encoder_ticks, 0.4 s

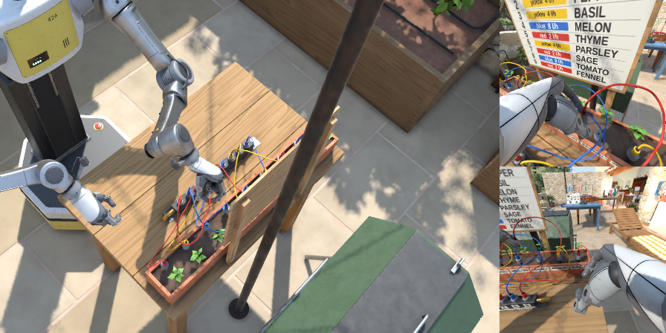R joints 52 67 -75 126 18 -54 126, 628 -170 204, 20 54 -82, 94 -34 0, 13, tips 16 30 122, 18 72 124, 6 46 80, -11 44 72. L joints 50 17 -42 85 4 -82 108, 802 56 212, 40 -39 -83, -71 -70 -1, 0, tips 18 -41 122, 19 -64 124, 7 -49 67, -11 -47 60. Torso joints 784. Base. Camera 1230 -450 1708, -25 41 -88, 72 69 11
2640,2812,1200,3481,2250,1439,3486,13,16,30,122,18,72,124,6,46,80,-11,44,72,2614,2243,1573,3016,2098,1111,3275,0,18,-41,122,19,-64,124,7,-49,67,-11,-47,60,784,0,0,2048

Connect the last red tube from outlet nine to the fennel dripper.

2640,2811,1200,3481,2251,1438,3486,14,17,30,122,18,71,123,6,47,80,-11,43,71,2594,2201,1543,2927,2047,1187,3315,0,23,-64,110,23,-45,114,7,-49,67,-11,-47,60,784,0,0,2048
